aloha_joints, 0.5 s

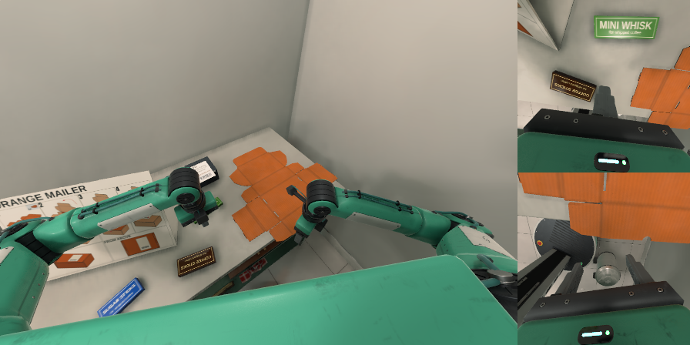R joints 32 51 -57 138 55 -103 31, 350 -207 89, 0 0 -100, 66 -75 0, 79. L joints 55 39 -72 127 65 -102 106, 415 131 120, 0 0 -100, 43 -90 0, 0. Torso joints 745. Base. Head -9 49. Camera 132 -11 673, 65 -10 -75, -15 -99 0
[0.954, 0.681, -1.249, 2.217, 1.134, -1.774, 1.853, 0.00, 0.566, 0.883, -0.993, 2.406, 0.967, -1.799, 0.548, 0.71, 0.745, 0.000, 0.000, 0.000, -0.152, 0.848]

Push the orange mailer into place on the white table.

[0.947, 0.452, -1.305, 2.047, 1.054, -1.784, 1.911, 0.00, 0.611, 1.032, -0.865, 2.245, 1.117, -1.706, 0.372, 0.00, 0.744, 0.000, 0.000, 0.001, -0.152, 0.848]
